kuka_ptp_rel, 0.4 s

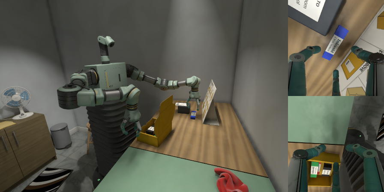R joints 84 41 -95 111 120 -102 -70, 437 -177 149, -10 2 -99, -98 15 11, 61, tips 0 -39 147, 33 19 146, -33 19 147. L joints 51 39 -20 56 85 -126 -68, 568 496 93, 3 1 -100, 26 97 2, 89, tips 0 53 146, 45 -26 147, -45 -26 146. Torso joints 408. Base. Camera 942 -658 561, -62 74 -28, 78 62 -7

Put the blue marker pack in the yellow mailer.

R: GRIP(61.0)
L: PTP_REL {A1 -1.06, A2 -0.54, A3 -0.08, A4 -1.97, A5 -2.87, A6 4.14, A7 -3.36}
L: GRIP(89.4)
